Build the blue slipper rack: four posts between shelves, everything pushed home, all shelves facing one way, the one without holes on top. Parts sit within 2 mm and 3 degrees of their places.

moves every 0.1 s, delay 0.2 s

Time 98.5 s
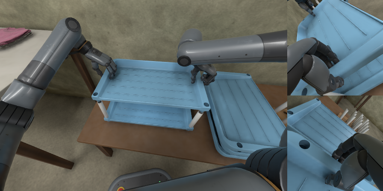C548 R568592358501600502599500486030t516520624i525566625m506566624r486542557e604520300 L451592369501600503401500513030t516474623i526428624m506428624r485428621e405568293 E490550

hold
R500502500 L500502500
R501505500 L500505501
R501506500 L500507501
R500506499 L500506500
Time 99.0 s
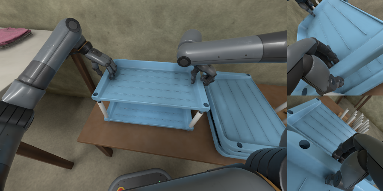C548 R568594358500600502599500486030t517520624i525566625m506566624r486542557e604520300 L451593369501600503401501513029t517474623i526428624m506428624r485428621e405569293 E490550

R500505499 L499505500
R500505500 L499506500
R500504500500501499500 L499506500
hold
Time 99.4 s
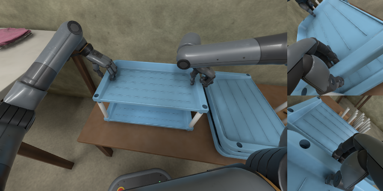C548 R568596358500600502599500486030t517520624i525566625m506566624r486542557e603521301 L451595369501600503401501513029t517474623i526428624m506428624r485428621e405570293 E490550

R501499499500500500500
hold
hold
R500504500 L499504500
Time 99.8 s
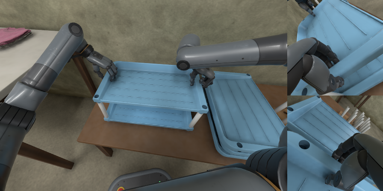C548 R568596358500600502599500486030t516520624i525566625m506566624r486542557e603521300 L451596369501600503401501513029t517474623i526428624m506428624r485428621e405570292 E490550

R500508499 L499509500
R500511499 L499511500
R500512499 L499512500
R500512500 L499514500
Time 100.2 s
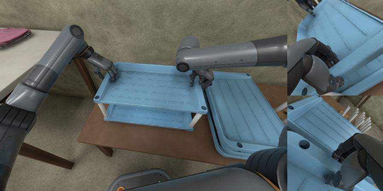C548 R568599358501600502599500486030t516520624i525566625m506566624r486542557e603522301 L451598369501600503401501513029t517474623i526428624m506428624r485428621e406571292 E490550

R500515500 L499519500
R500516500t507554473i497470487m500474487 Lt507451473m500515495
L499518501
hold
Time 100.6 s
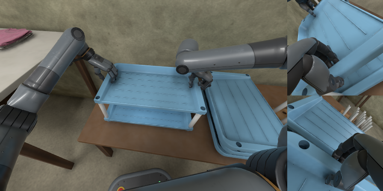C548 R568600360500600504599500486030t516520623i525566625m506566624r486542557e603523303 L451599370502600505401501513029t516474623i526428624m506428624r485428621e406572293 E490550

hold
R500508500t503530491i499484495m500486495 L499510501t504472490i499515496m500508498r500504499
R500502500t501500500i500499500m500499500 L499503501t501500500i500501500m500501500r500501500
R500501500499500499500t500499500i500501500m500501500 L499502501t500501500i500499500m500499500r500499500
Rt500499500i500502500m500502500e498496501 Lt500501500i500499500m500499500r500499500
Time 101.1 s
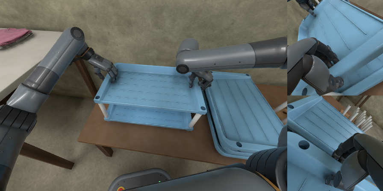C548 R568600358500600502599500485032t516518623i525566625m506566624r486542557e603523302 L451598369501600503401501513031t516475623i526427624m506427624r485428621e405571292 E490550

Ri500502500m500502500 L499501500t500501500i500498500m500498500r500498500
Rt500499500i500503500m500502500 Lt500502500i500498500m500498500r500497500
Rt500497500i501508500m500508500r500499504 Lt500510500i501493500m500493500r499493500
R500498500t501496500i501510500m500510500r500499505 L500498500t500508500i501492500m500493500
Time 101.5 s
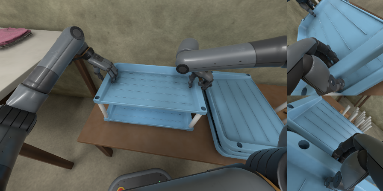C548 R568600358501600502599499485037t516516624i525569625m506569624r486542557e603522301 L451599369501600503401501513036t516478623i526424624m506424624r485425621e405571292 E490550

R500486500t501499500m500507500r500499505 L500486500i500496500m500496500r500498500
R500472500t500503500i500501499m500501500r500499505 L500471500t501501500i500501500m500501500r500501500
R502461501500499500500t500504500r500499505 L500458499500499500500i500504500m500503500r500502500
R507458503499498500500 L500451499499497500500
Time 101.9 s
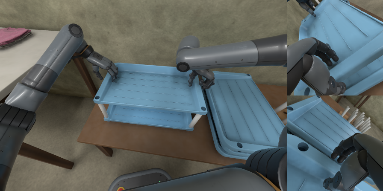C548 R568594358501600502599499485047t517514624i526578625m506577624r487541563e604520300 L451593369501600503401501513050t516485623i527418624m506419624r485420621e405569293 E490550

R517466506498495501500t500502500 L498449498498493501500
R528476510497492501500 L496449497498488501500e493476502
R538482513498490500500 L494451494498485500500
R542484515500488500500 L491453492499484500500
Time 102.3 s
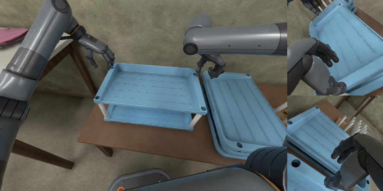C548 R575580361500600500600500493042t517517624i526576624m506576624r487540566e607518294 L450572368500600501400500502047t517485623i526421624m506421624r485422621e404560295 E490550

R545487516500488500500 L487459490500483500500
R547489517500488500500 L485464488500483500500
R548491517501489499500 L483472486500484500500
R548493517501489499500 L482478485500485499500
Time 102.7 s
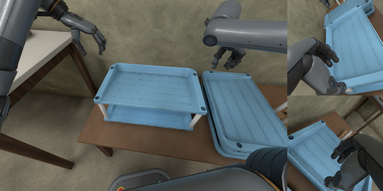C548 R594574367499600498599501510042t517517624i526576624m506576624r487540566e613520285 L445553364500600500403500477047t517485623i526421624m506421624r485422621e398554292 E490550

R548495517501490500500 L481484484500486499500
R547497517501490500500 L480489483499486500500
R542499515501491500500 L482494484499488500500
R533499512501493500500 L485497488500491500500
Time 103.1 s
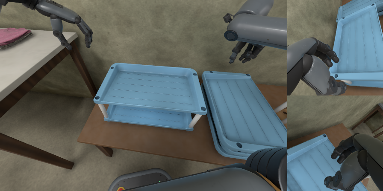C548 R615571374499600499597501525042t517517624i526576624m506576624r487540566e616521280 L437546357500600500410500456047t517485623i526422624m506421624r485422621e390553284 E490550

R518500507 L491499493500495500500
R506500503501499499500
hold
hold
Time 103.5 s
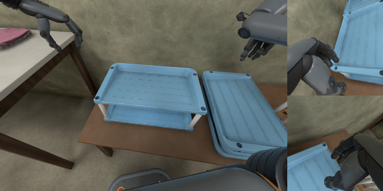C548 R625571378500600499595500532042t517517624i526576624m506576624r487540566e616522279 L433545353500600500414500448047t517485623i526422624m506421624r485422621e387554280 E490550

hold
hold
E492500
E469500
E436500
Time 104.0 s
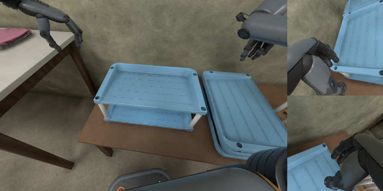C548 R624571379500600500595500532042t517517624i526576624m506576624r487540566e616522280 L432545353500600500415500448047t517485623i526422624m506421624r485422621e387554279 E490550

E405500
E386500
E385500
E403500
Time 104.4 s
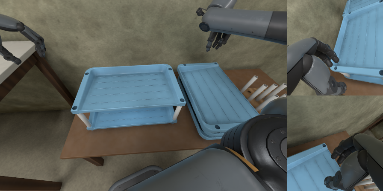C548 R569571412500600500579500562042t517517624i526576624m506576624r487540566e595522316 L397545324500600500437500423047t517485623i526422624m506421624r485422621e378554239 E470550

E436500
hold
hold
hold
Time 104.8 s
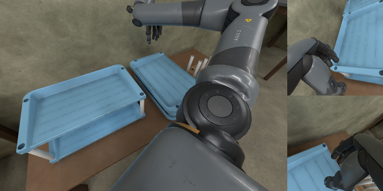C548 R507571425500600500554500584042t517517624i526576624m506576624r487540566e563522343 L373545285500600500466500406047t517485623i526422624m506421624r485422621e384554199 E451550

hold
hold
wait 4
Re501505501
hold
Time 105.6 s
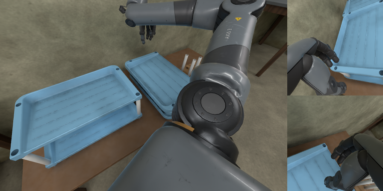C548 R504571425500600500552500585042t517517624i526576624m506576624r487540566e561522344 L373545283500600500467500405047t517485623i526422624m506421624r485422621e385554197 E450550

R501501500e501507502
Re501508502
R500501499499500500500
Re500506502
